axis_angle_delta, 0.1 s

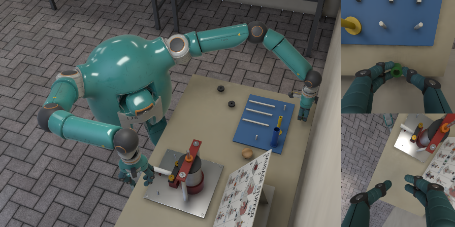R 546 -131 351, -1 0 -100, 26 96 0, 27, tips 0 -22 145, 12 22 147, -12 21 147. L 376 682 49, 0 2 -100, -68 73 1, 13, tips 0 14 145, 12 -16 146, -12 -15 146. Base. Camera 1216 -184 1463, -61 18 -77, 39 92 -10

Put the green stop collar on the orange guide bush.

right position: 0.0 0.0 0.0; gripper: 2.7; thumb: 0.0 0.0 0.0; index: 0.0 0.0 0.0; middle: 0.0 0.1 0.0
left position: 0.4 -3.1 4.2; rotation: -0.05 -0.01 -1.00 7.3; gripper: 0.0; thumb: 0.0 -1.0 -0.5; index: 0.0 0.9 -0.3; middle: 0.0 0.9 -0.3
base: 0.0 0.0 0.0
